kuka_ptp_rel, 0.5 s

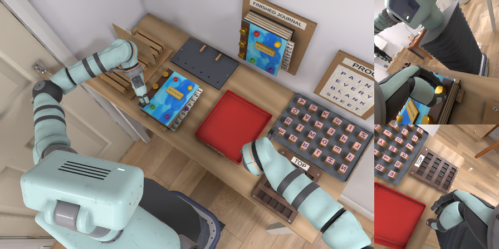R joints 104 79 -89 133 -102 82 -17, 391 -156 168, 28 65 -71, -28 -65 -70, 19, tips 12 24 104, 20 55 105, 5 56 105. L joints 48 68 -39 95 150 -110 -54, 421 286 61, 0 0 -100, 52 85 0, 15, tips 13 -26 104, 20 -52 105, 6 -54 105. Torso joints 242. Base. Camera 163 -223 1029, 24 29 -92, 54 -83 -12

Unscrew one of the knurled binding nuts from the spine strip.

R: PTP_REL {A1 -0.02, A2 -0.15, A3 -0.03, A4 -0.19, A5 0.01, A6 0.01, A7 -0.06}
R: GRIP(19.8)
L: PTP_REL {A1 -17.05, A2 12.45, A3 9.44, A4 18.15, A5 -28.47, A6 44.46, A7 30.70}
L: GRIP(0.4)
L: SET_thumb({thumb_x -0.7, thumb_y 0.7, thumb_z 0.9})
L: SET_middle({middle_x -0.2, middle_y 0.0, middle_z 0.3})
